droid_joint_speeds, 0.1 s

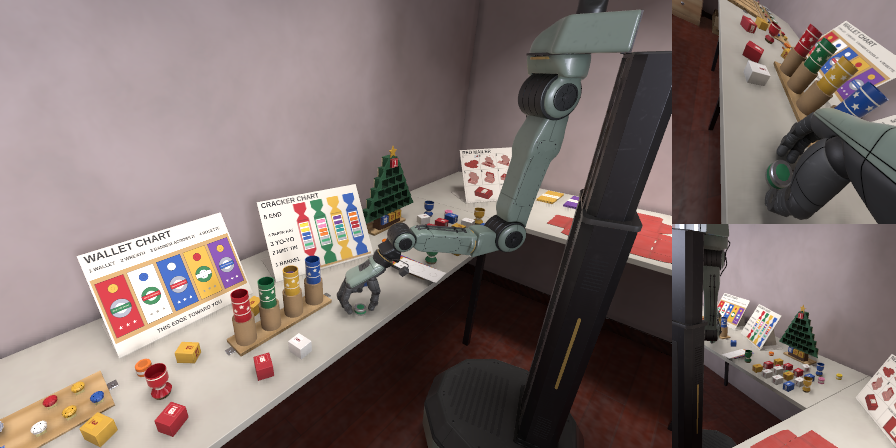R joints -42 2 99 -5 -64 8, 464 347 23, 0 0 -100, 83 56 0, 50, tips 19 22 149, 31 90 150, 8 91 149, -13 48 79. Torso joints 699. Base. Camera 58 1152 727, 47 -78 -42, -86 -51 -2

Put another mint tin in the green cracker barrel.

[0.00, 0.00, 0.00, 0.00, 0.00, 0.00, 0.58, 0.000, 0.020, 0.000, 0.000, -0.015, -0.007, -0.002, -0.020, -0.001, 0.000, 0.000, 0.000, 0.000, 0.000, 0.000, 0.00]
